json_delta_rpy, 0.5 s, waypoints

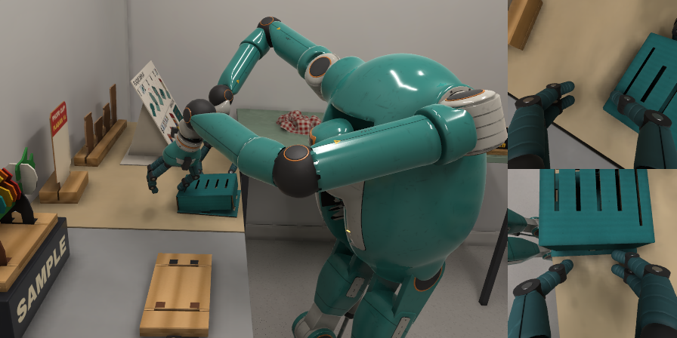R 308 -324 31, 18 43 -89, 90 -43 -3, 56, tips 0 -37 145, 12 36 147, -12 36 146. L 471 -222 66, 20 -43 -88, -98 -7 -19, 51, tips 0 35 144, 12 -34 147, -12 -34 146. Base. Camera 714 786 528, -40 -84 -37, -91 40 7

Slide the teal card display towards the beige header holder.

{"right": {"position": {"x": 0.4, "y": 13.2, "z": 36.5}, "rotation": {"roll": -6.5, "pitch": 4.0, "yaw": 0.3}, "thumb": {"thumb_x": 0.0, "thumb_y": -0.2, "thumb_z": 0.0}, "index": {"index_x": 0.0, "index_y": -0.1, "index_z": 0.1}, "middle": {"middle_x": 0.0, "middle_y": -0.4, "middle_z": 0.0}}, "left": {"position": {"x": -0.2, "y": 0.9, "z": -6.1}, "rotation": {"roll": 0.8, "pitch": -0.2, "yaw": 0.1}, "grip": 0.47, "thumb": {"thumb_x": 0.0, "thumb_y": 7.0, "thumb_z": 2.0}, "index": {"index_x": 0.0, "index_y": -0.3, "index_z": 0.0}, "middle": {"middle_x": 0.0, "middle_y": -0.3, "middle_z": 0.0}}, "base": {"forward": -0.1, "left": 0.0, "turn_left": 0.0}}
